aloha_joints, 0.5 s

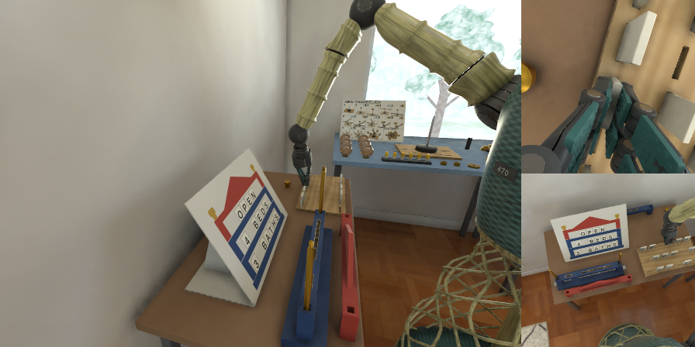R joints 132 26 -6 109 -45 -35 -64, 611 -482 37, -18 -14 -97, -98 16 16, 7. Torso joints 614. Camera 670 581 515, 13 -91 -39, -99 -13 -2
[2.306, 0.462, -0.110, 1.897, -0.794, -0.606, -1.117, 0.07, 0.614]

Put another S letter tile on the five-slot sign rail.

[2.367, 0.464, -0.115, 1.915, -0.784, -0.633, -1.130, 0.00, 0.614]
